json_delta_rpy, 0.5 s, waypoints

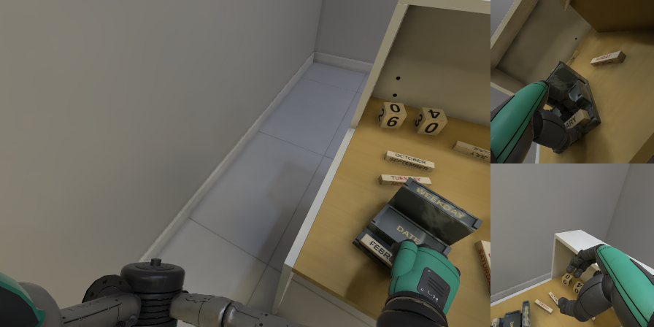R 433 -398 406, 7 58 -81, 90 32 31, 42, tips 15 18 124, 24 75 125, 6 75 125, -10 40 66, -21 39 60. L 336 -187 32, 42 -2 -91, -76 55 -36, 13, tips 15 -32 124, 23 -60 125, 6 -60 125, -10 -43 56, -22 -42 51. Base. Head 15 40. Camera 168 23 469, 59 20 -78, 26 -96 -5

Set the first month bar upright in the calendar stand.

{"right": {"position": {"x": -0.1, "y": -0.3, "z": -0.1}, "thumb": {"thumb_x": 0.1, "thumb_y": -0.4, "thumb_z": 0.0}, "index": {"index_x": 0.0, "index_y": -0.4, "index_z": -0.1}, "middle": {"middle_x": 0.0, "middle_y": -0.6, "middle_z": 0.0}, "ring": {"ring_x": 0.0, "ring_y": 0.1, "ring_z": -0.5}, "little": {"little_x": 0.2, "little_y": 0.1, "little_z": -0.1}}, "left": {"position": {"x": 0.2, "y": -0.5, "z": -1.9}, "rotation": {"roll": 1.3, "pitch": 1.6, "yaw": 0.0}, "grip": 0.00, "thumb": {"thumb_x": 1.9, "thumb_y": -18.9, "thumb_z": -6.6}, "index": {"index_x": -1.0, "index_y": 11.0, "index_z": -4.0}, "middle": {"middle_x": 0.1, "middle_y": 8.4, "middle_z": -3.6}, "ring": {"ring_x": 0.7, "ring_y": 0.6, "ring_z": 0.2}, "little": {"little_x": 0.7, "little_y": 0.8, "little_z": 0.8}}, "base": {"forward": -0.1, "left": -0.1, "turn_left": 0.0}}
